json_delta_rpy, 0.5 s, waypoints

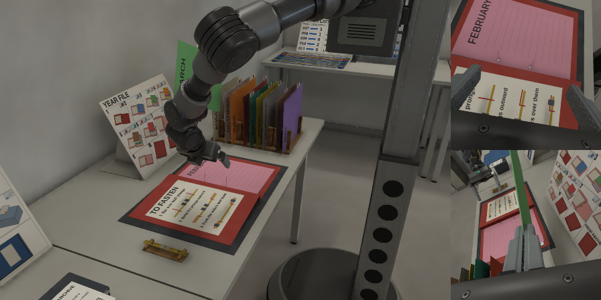R 576 -136 329, 6 91 -41, 98 -13 -15, 0. L 415 339 145, -1 -70 -71, -100 1 0, 110. Base. Camera -40 1306 690, 35 -83 -43, -92 -39 1

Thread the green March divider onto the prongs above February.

{"right": {"position": {"x": -45.3, "y": 99.1, "z": -10.1}, "rotation": {"roll": 8.3, "pitch": 14.3, "yaw": -14.5}}, "left": {"position": {"x": -0.1, "y": -0.1, "z": 0.1}}}
